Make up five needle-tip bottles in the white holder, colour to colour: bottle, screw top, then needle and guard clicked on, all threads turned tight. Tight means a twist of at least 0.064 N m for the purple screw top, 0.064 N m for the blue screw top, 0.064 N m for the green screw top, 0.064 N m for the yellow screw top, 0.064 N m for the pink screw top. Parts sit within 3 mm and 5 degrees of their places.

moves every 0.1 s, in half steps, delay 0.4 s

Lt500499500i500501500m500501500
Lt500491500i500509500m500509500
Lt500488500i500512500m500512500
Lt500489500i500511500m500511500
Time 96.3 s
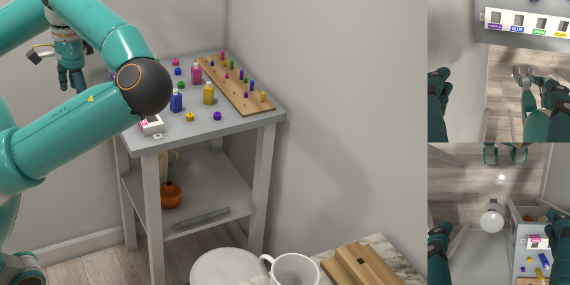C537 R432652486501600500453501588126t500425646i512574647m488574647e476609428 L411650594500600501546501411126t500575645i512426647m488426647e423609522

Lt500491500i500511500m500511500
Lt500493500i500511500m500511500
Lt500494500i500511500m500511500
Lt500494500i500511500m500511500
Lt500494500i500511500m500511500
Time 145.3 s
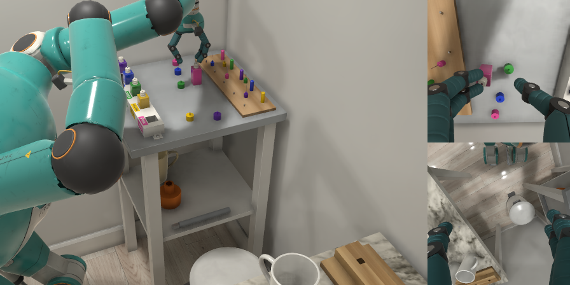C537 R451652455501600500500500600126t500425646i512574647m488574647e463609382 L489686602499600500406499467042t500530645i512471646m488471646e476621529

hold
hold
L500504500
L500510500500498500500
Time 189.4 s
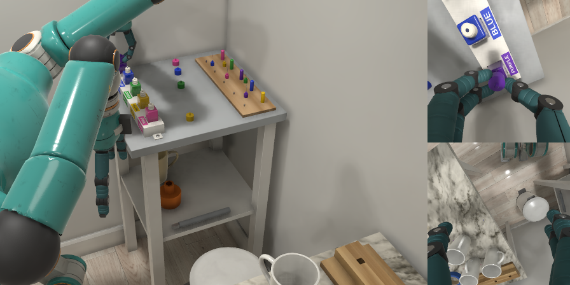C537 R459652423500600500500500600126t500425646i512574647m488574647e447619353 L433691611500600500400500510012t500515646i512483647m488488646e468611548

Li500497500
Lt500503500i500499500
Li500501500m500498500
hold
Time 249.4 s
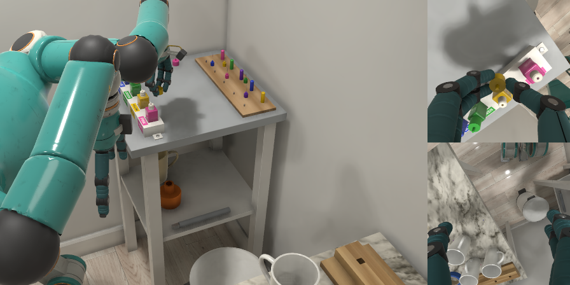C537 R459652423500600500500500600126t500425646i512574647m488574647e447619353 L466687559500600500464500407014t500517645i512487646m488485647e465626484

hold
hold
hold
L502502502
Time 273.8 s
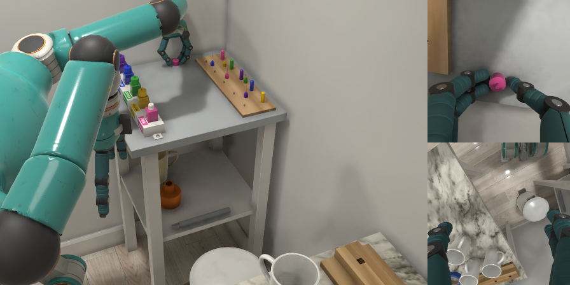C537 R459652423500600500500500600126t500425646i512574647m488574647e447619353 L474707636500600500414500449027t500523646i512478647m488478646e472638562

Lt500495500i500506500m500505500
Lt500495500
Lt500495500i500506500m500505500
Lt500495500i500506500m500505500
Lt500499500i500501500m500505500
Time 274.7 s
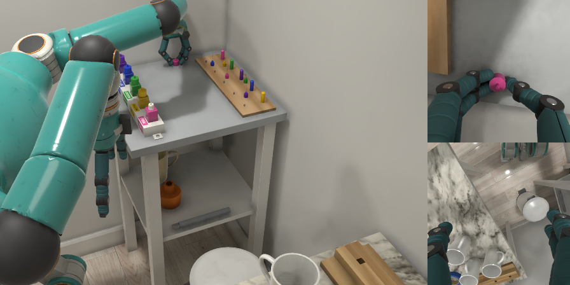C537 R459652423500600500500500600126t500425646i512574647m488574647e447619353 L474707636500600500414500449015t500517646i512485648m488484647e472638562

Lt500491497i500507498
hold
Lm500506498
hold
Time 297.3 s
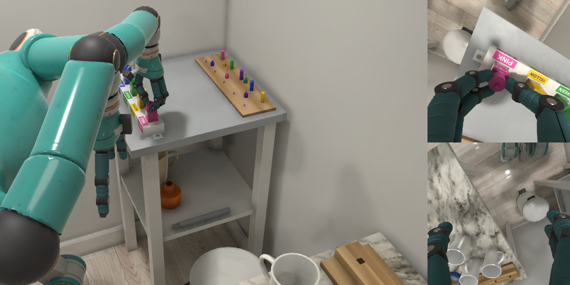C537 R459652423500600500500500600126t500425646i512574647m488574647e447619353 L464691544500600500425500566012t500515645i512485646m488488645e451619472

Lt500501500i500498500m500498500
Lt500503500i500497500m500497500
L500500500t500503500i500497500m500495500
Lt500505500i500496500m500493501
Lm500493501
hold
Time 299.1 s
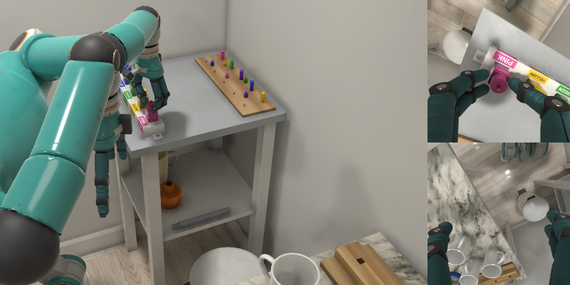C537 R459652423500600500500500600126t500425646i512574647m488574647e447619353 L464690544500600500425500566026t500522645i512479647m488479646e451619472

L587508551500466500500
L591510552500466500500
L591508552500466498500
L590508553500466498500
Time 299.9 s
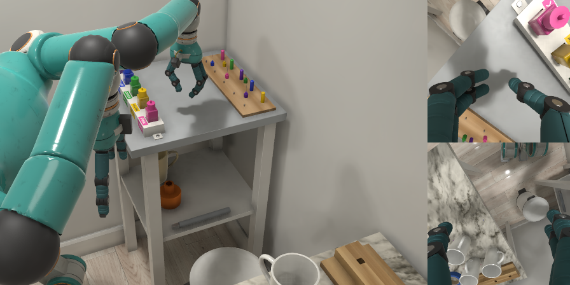C537 R459652423500600500500500600126t500425646i512574647m488574647e447619353 L490688560499600501406499535026t500522645i512479647m488479646e466622489

L589510551500466498500
L585510550500464498500
L569514538498468498500
L544518524498474498500
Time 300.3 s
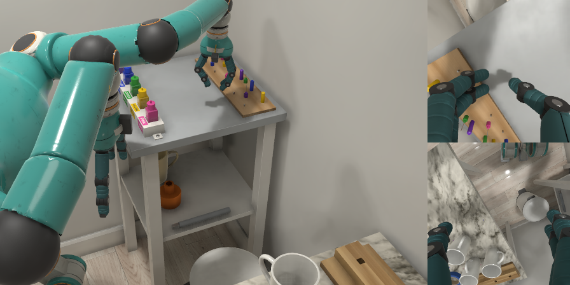C537 R459652423500600500500500600126t500425646i512574647m488574647e447619353 L510690571499600500400499509026t500522645i512479647m488479646e475627506

L520514511500482498500
L508506502
hold
hold
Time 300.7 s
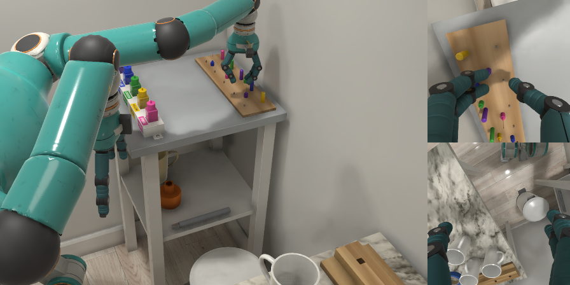C537 R460652423500600500500500600126t500425646i512574647m488574647e447619353 L528693583499600500402499481026t500522645i512479647m488479646e480636527

hold
L500506500t500499500i500502499e497492497
L500516500500502498500t500495498i500505498m500503499e500498498
L500530500t500499500i500502499m500500501
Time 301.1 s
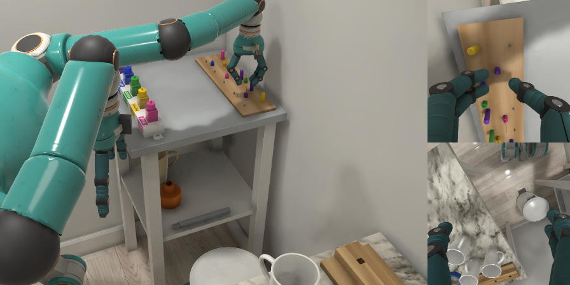C537 R459652423500600500500500600126t500425646i512574647m488574647e447619353 L530694583499600500403500476026t500522645i512479647m488479646e480637528

L498540500t500495498i500505499m500504499
L500538500t500491497i500507498m500507498
L500532500t500499501i500500501m500502500
L500520500t500500501i500500501m500501500
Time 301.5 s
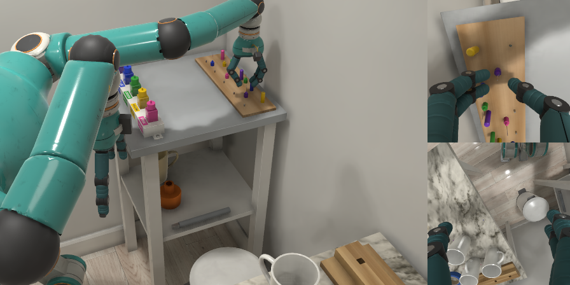C537 R459652423500600500500500600126t500425646i512574647m488574647e447619353 L530697583500600500403501477022t500520644i512481646m488480646e480636528

L500512500t500505503i500496502m500497502
hold
Lt500502501
hold
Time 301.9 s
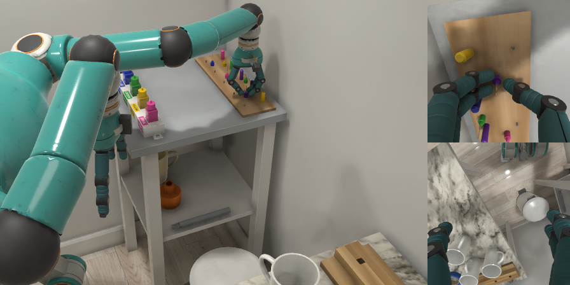C537 R459652423500600500500500600126t500425646i512574647m488574647e447619353 L530704583500600500403500477014t500516644i512485645m488484645e481641527

hold
L500502502t500501500
L500504502
hold
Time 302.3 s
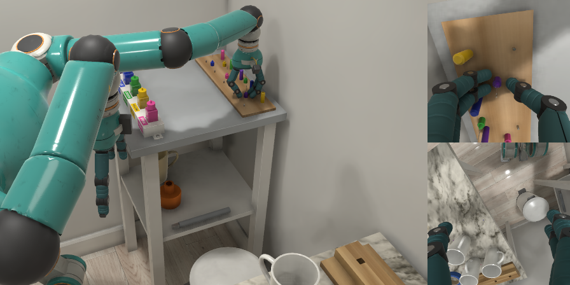C537 R459652423500600500500500600126t500425646i512574647m488574647e447619353 L530705583500600500403501477019t500519645i512482647m488482647e481642527

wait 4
Lt500501501
Lt500496500i500505500m500505500
L498500498
L498498498t500495500i500505500m500505500
L498498500t500495500i500505500m500505500
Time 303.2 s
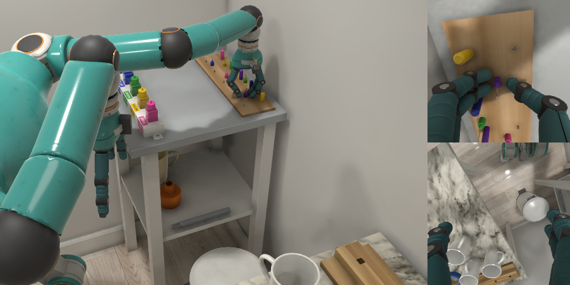C537 R459652423500600500500500600126t500425646i512574647m488574647e447619353 L530705583501600500403501477020t500519645i512482647m488482647e481642527

Lt500496500i500505500m500505500
Lt500495500i500505500m500505500
Lt500495500i500505500m500506500
Lt500501500i500506500m500501500
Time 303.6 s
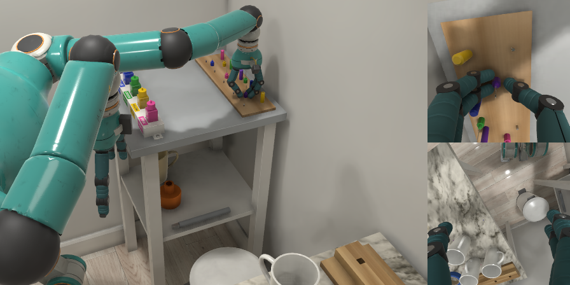C537 R459652423500600500500500600126t500425646i512574647m488574647e447619353 L530705583500600500403500477011t500515645i512487647m488487647e481642526

Lt500498499i500502499m500503499
Lt500494497i500504497m500505497
Li500501498m500504498
L500500500t500494498
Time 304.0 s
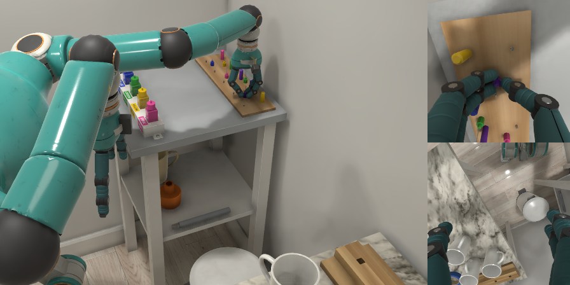C537 R459652423500600500500500600126t500425646i512574647m488574647e447619353 L530705583500600500403501477003t500511646i512491647m488490648e481641526

L500496500t500496499i500503500
L500484500i500503499
L493474503
L467472509500498500500
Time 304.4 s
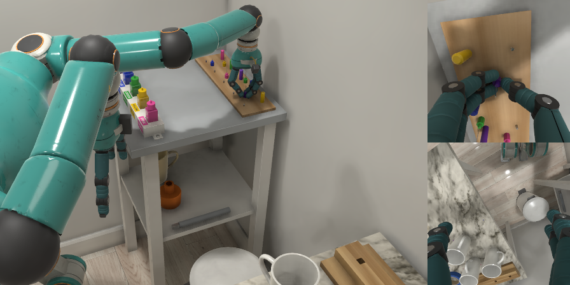C537 R459652423500600500500500600126t500425646i512574647m488574647e447619353 L530705583500600500403501477002t500511645i512492646m488491647e481641526

L437474516e495470476
L417478522500496502500e493466476
L406480526500494502500e492468482
L403480529t500495498i500503499m500504499e491468486
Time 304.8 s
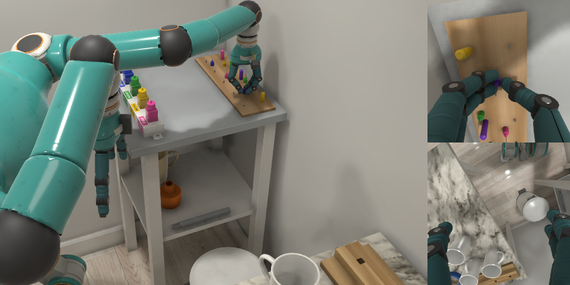C537 R460652423500600500500500600126t500425646i512574647m488574647e447619353 L527700584501600500403501476002t500511646i512492646m488491647e481639525

L404480527500496500500
L402478527500494500500t500494497i500504498m500505498
L401482529500494502500
L403480529502496502500
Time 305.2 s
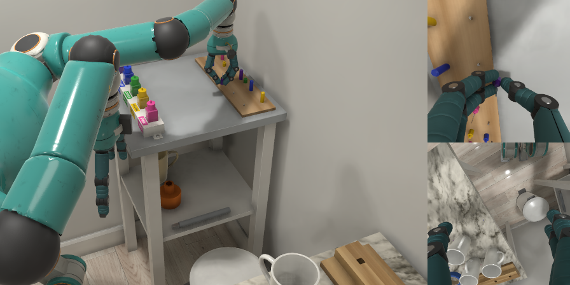C537 R459652423500600500500500600126t500425646i512574647m488574647e447619353 L509696589500600500404500473002t500511646i512492646m488491647e479633521

L404480527502496502500i500504499e491470521
L404480527500494502500
L403480529
L403480529500496502500
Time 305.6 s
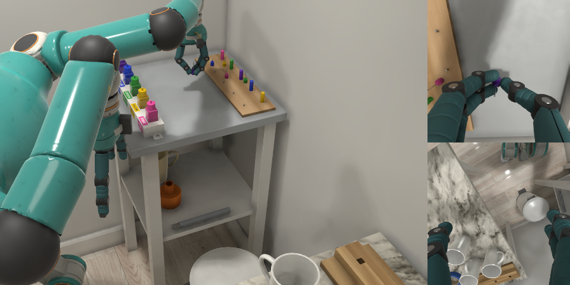C537 R459652423500600500500500600126t500425646i512574647m488574647e447619353 L487692595501600500405501470001t500510645i512492646m488491647e478627521

L404480527500494500500
L404480527500494500500e483468549
L403480529500494502500
L408482526
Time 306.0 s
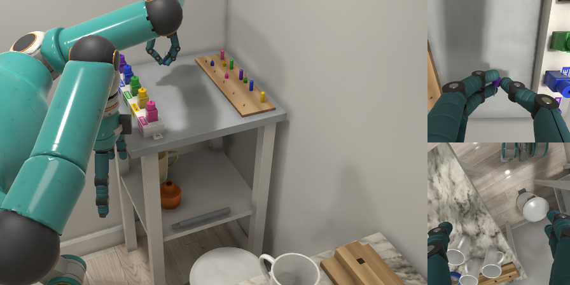C537 R459652423500600500500500600126t500425646i512574647m488574647e447619353 L466687601500600500406500466001t500510645i512492647m488491647e476621526

L421488523502496500500
L445500516502496500500
L469508509500496502500
L489508504
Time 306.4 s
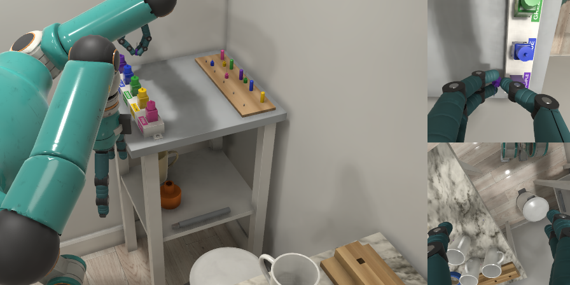C537 R459652423500600500500500600126t500425646i512574647m488574647e447619353 L444683607501600500407500462001t500510645i512492647m488491647e472614537

hold
L500500500
hold
L500500500
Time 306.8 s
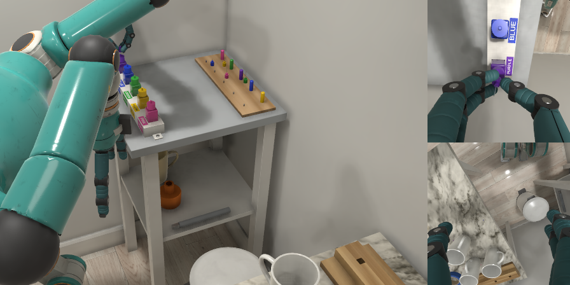C537 R459652423500600500500500600126t500425646i512574647m488574647e447619353 L433683610500600500409500460001t500510645i512492647m488491647e469612546

L500504500
L500506500
L500508500
L500508498
hold
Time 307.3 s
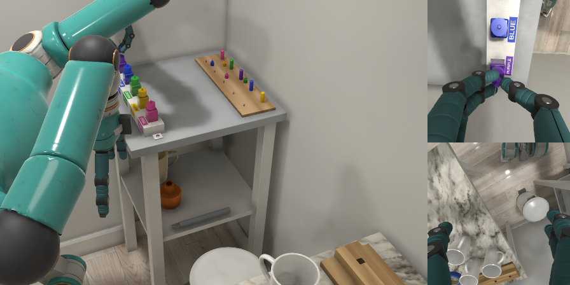C537 R459652423500600500500500600126t500425646i512574647m488574647e447619353 L433683610500600500409500460001t500510645i512492647m488491647e469613546

L500504500
hold
L500504500
hold
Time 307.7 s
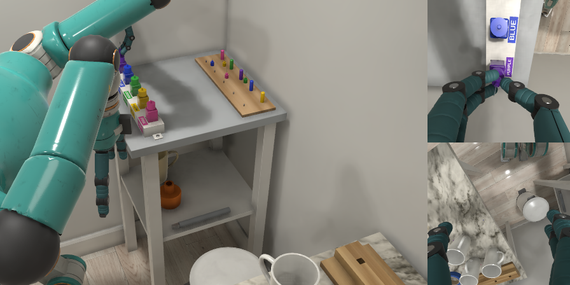C537 R459652423500600500500500600126t500425646i512574647m488574647e447619353 L433685610500600500409500460001t500510645i512492647m488491647e470613546

L500502500
L500504500
L500506500
L500506502
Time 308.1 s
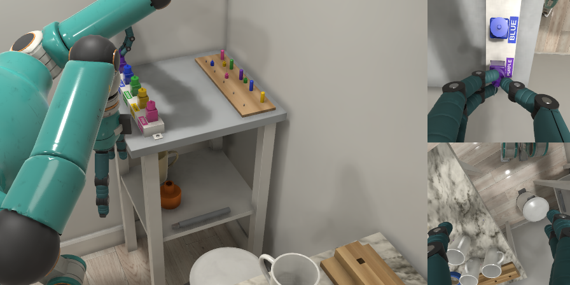C537 R459652423500600500500500600126t500425646i512574647m488574647e447619353 L433685610500600500408500460001t500510645i512492647m488491647e470613546

L500504500
L500506500
hold
L500498500
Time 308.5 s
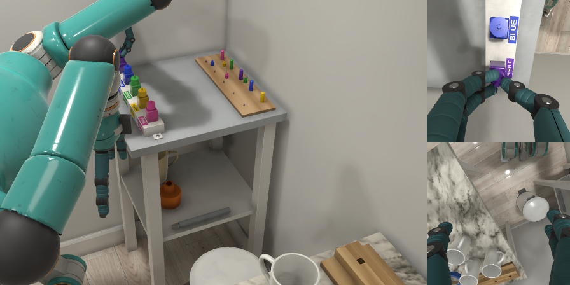C537 R459652423500600500500500600126t500425646i512574647m488574647e447619353 L433686610500600500408500460001t500510645i512492647m488491647e470614546

hold
hold
hold
hold
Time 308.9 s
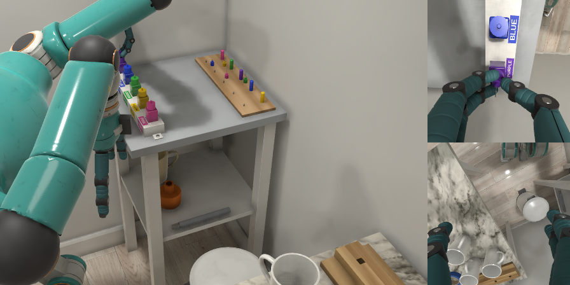C537 R459652423500600500500500600126t500425646i512574647m488574647e447619353 L433687610500600500408500460001t500510645i512493646m488492646e470614547

hold
Lt500496499i500503499m500504499
Lt500499499i500499499m500500499
Lt500504500i500495500m500495500
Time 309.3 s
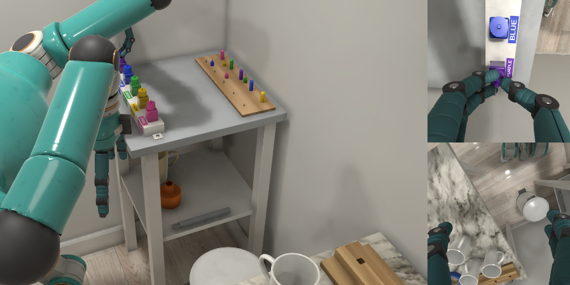C537 R459652423500600500500500600126t500425646i512574647m488574647e447619353 L433686610500600500408500460001t500510645i512492646m488492646e470614546

Lt500505500i500493500m500494500
Lt500505500i500493500m500494500
Li500494500m500495500
hold
Li500499500m500499500
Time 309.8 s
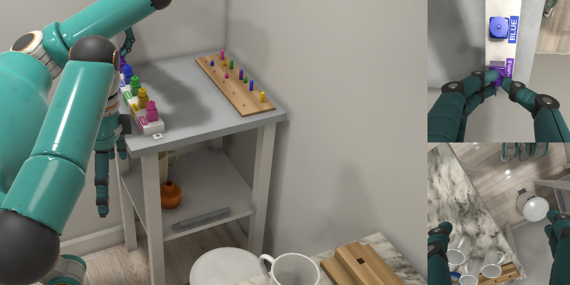C537 R459652423500600500500500600126t500425646i512574647m488574647e447619353 L433686610500600500408500460005t500512645i512490646m488489646e470614546

Li500501500m500501500
hold
hold
hold
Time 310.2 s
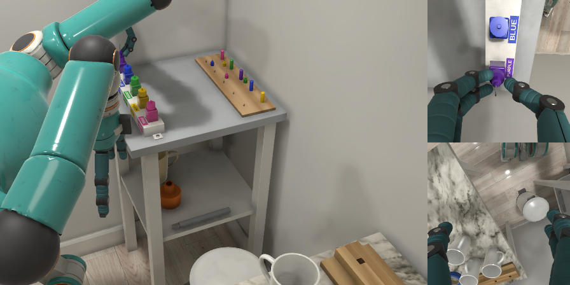C537 R459652423500600500500500600126t500425646i512574647m488574647e447619353 L433686610500600500408500460015t500516645i512484646m488484646e470614546

L502498500
L502492498
L505488495
L505486495
L503490497
hold
L500498498
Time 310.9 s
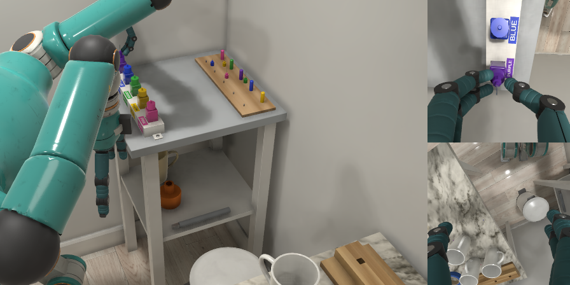C537 R459652423500600500500500600126t500425646i512574647m488574647e447619353 L434685610500600500409500460014t500516645i512485646m488485646e470614546

hold
L500500500
Lt500496500i500504500m500504500
hold
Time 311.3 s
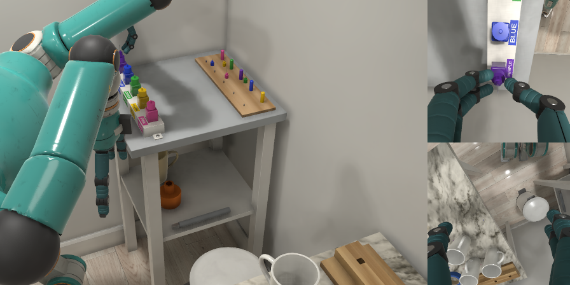C537 R459652423500600500500500600126t500425646i512574647m488574647e447619353 L434684609500600500409500460014t500516645i512485646m488485646e470613545

Lt500496500m500505500
Lt500496500i500504500m500505500
Lt500496500i500504500m500505500
Lt500496500i500504500m500505500
Lt500496500i500504500m500505500
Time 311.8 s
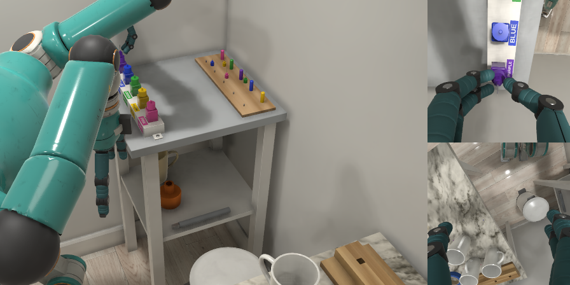C537 R459652423500600500500500600126t500425646i512574647m488574647e447619353 L434684609500600500408500460010t500514645i512487646m488487646e470613545

Lt500496500i500504500
L500502500t500499500i500499500m500501499
L498508498t500497498i500501499m500504498
L498514498t500497498i500502499m500505497
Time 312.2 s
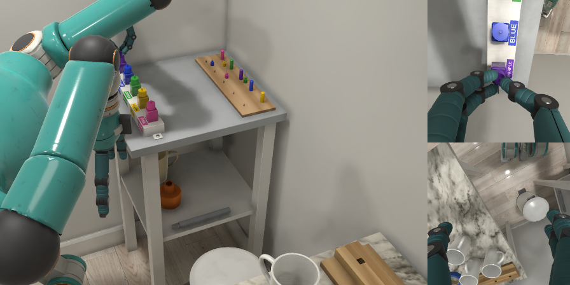C537 R459652423500600500500500600126t500425646i512574647m488574647e447619353 L434684609500600500408500460001t500509645i512491646m488492647e470613545

L498518498t500496498i500503499m500507497
L498520498500500500500m500506498
L499522496m500507498
L497526495
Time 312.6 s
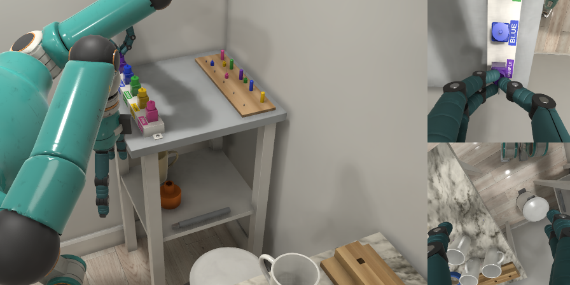C537 R459652423500600500500500600126t500425646i512574647m488574647e447619353 L434684609500600500409500460000t500508645i512493646m488492647e470613545

L497528497
L497530497
hold
L498522498
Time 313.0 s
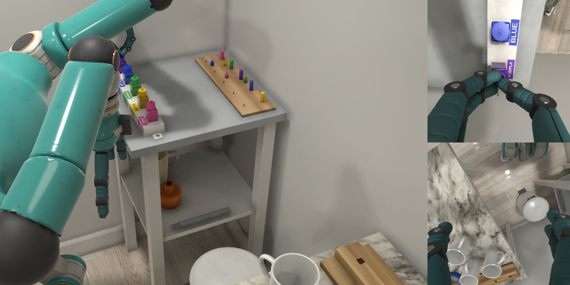C537 R459652422500600500500500600126t500425646i512574647m488574647e447619353 L434685609500600502408501460000t500507644i512495645m488492646e471614544

L498506498
L498498498
L500498500
hold
Lt500496499
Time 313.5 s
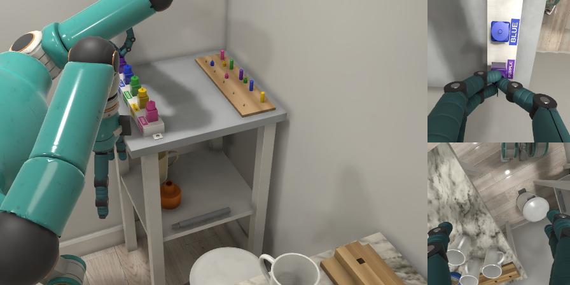C537 R459652422500600500500500600126t500425646i512574647m488574647e447619353 L434685609500600502408501460000t500506644i512495645m488491646e471614544

hold
Lt500498499m500504499
Lt500500499m500501500
Lt500502500i500499500m500499500
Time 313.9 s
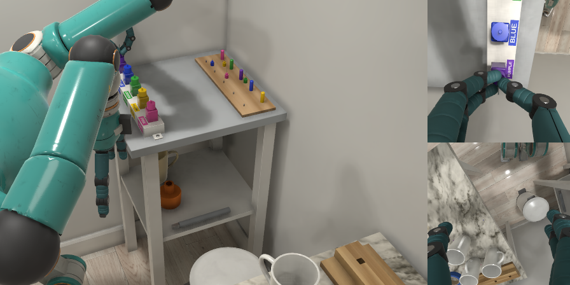C537 R459652423500600500500500600126t500425646i512574647m488574647e447619353 L434684609500600501408500460000t500507645i512495645m488492647e470614544

Lt500503500i500497500m500497500
Lt500504500i500495500m500496500
Lt500508500i500491500m500491499
Lt500509501i500490501m500489500
Li500491501m500492500
Lm500497500
Lt500502500
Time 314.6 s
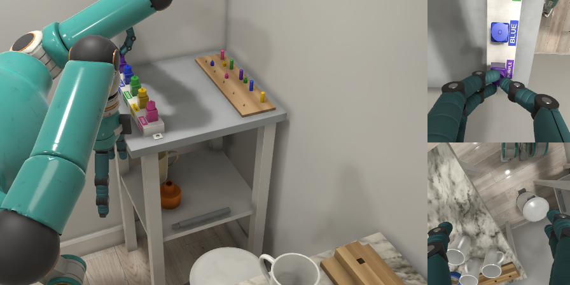C537 R459652423500600500500500600126t500425646i512574647m488574647e447619353 L434684609500600500408500460002t500510645i512492645m488489647e470614544

L500494500
L500482500
L500470500
L500460500
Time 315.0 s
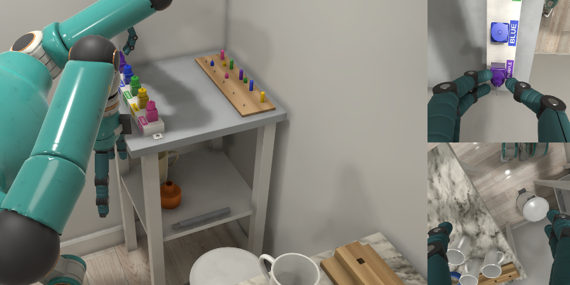C537 R459652423500600500500500600126t500425646i512574647m488574647e447619353 L434685609500600500408500460019t500518645i512483646m488481647e470614544

L517464506
L552482516500496500500
L581500525500492500500
L590514527500488500500
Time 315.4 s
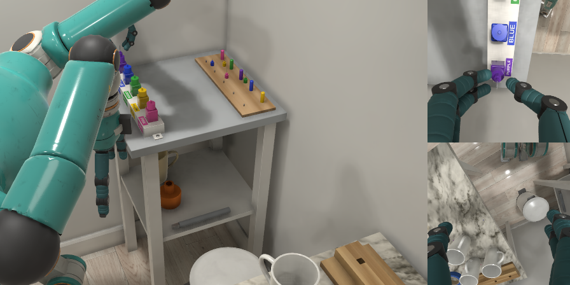C537 R459652423500600500500500600126t500425646i512574647m488574647e447619353 L434680609500600500408500460020t500519645i512482646m488481647e470612544

L592522529498488500500e513530505
L592524529500488498500e510526510
L590524529500488498500
L590524529500488498500
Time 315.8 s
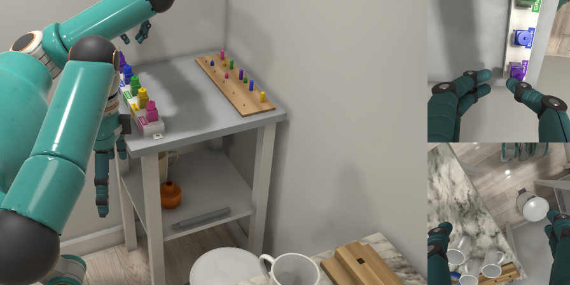C537 R459652423500600500500500600126t500425646i512574647m488574647e447619353 L447677613500600500410500456020t500519645i512482646m488482647e471614542

L590524529500486498500
L590524527500486498500
L590522529500488500500e499530533
L592522529500488498500e494526544
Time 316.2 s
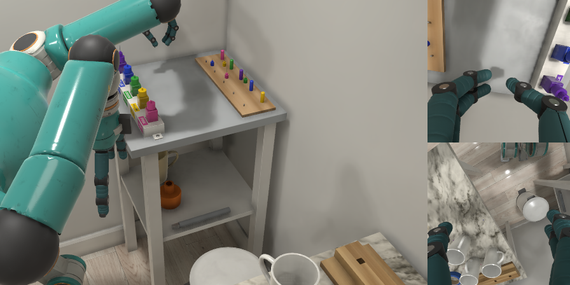C537 R459652423500600500500500600126t500425646i512574647m488574647e447618353 L467682619500600500415500448020t500519645i512482646m488482647e474621544

L588522528500486498500
L582524527500486498500
L565524521500488498500
L538522513500492498500
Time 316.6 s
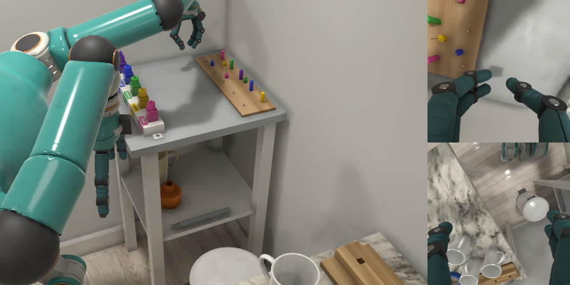C537 R459652423500600500500500600126t500425646i512574647m488574647e447619353 L487687625499600500420499440020t500519645i512482646m488482647e475629551

L519516506500494498500
hold
hold
L500500500
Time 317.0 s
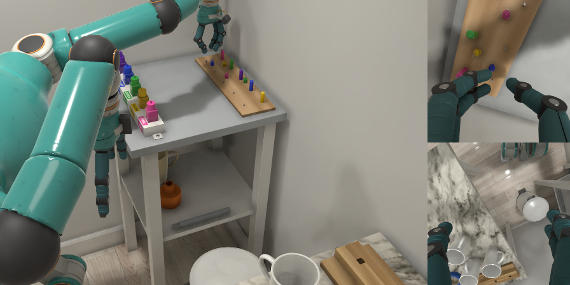C537 R459652423500600500500500600126t500425646i512574647m488574647e447619353 L503693630499600500426499432020t500519645i512482646m488482647e472637562

hold
L500504502
L500510502
L500520502
L500534502
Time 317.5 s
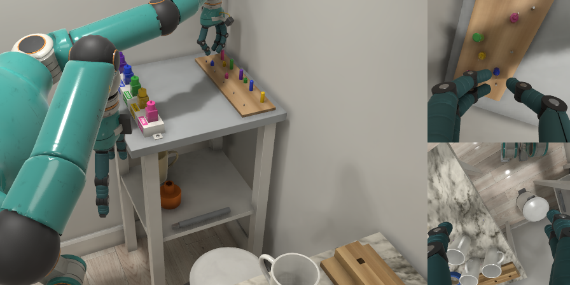C537 R459652423500600500500500600126t500425646i512574647m488574647e447619353 L505694631500600500428500431020t500519645i512482646m488482647e472639564

L500540502
L500536500
L500526498e502508498
L500518500
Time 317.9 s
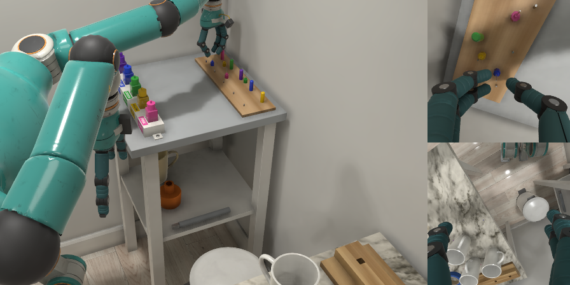C537 R459652423500600500500500600126t500425646i512574647m488574647e447619353 L505697631500600500428500431020t500519645i512482646m488482647e472640564

L500508500
L500504500
hold
L500500500
